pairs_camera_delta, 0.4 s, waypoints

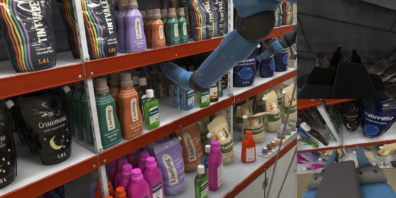R 599 -218 1417, -50 46 73, 71 -26 65, 57. L -49 -180 1581, -58 -4 81, 80 -24 55, 35. Base. Camera 810, -8 -96 -28

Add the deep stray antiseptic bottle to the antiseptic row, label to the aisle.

R: position x=+0 y=+0 z=+0 | L: position x=+0 y=-9 z=-4 rotation rx=+0.0 ry=+0.0 rz=-0.1 grip=-10 | base forward=+0 left=+0 turn_left=+0.0
